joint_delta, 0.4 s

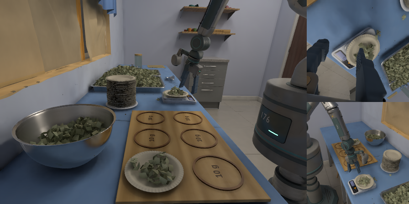R joints 48 39 119 -1 2 91, 396 -413 109, 22 -25 -94, 63 -70 34, 72. Torso joints 221. Base. Camera 617 531 342, -6 -94 -33, -100 5 3

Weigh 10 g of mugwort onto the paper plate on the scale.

R476503481487519516497 B500500500
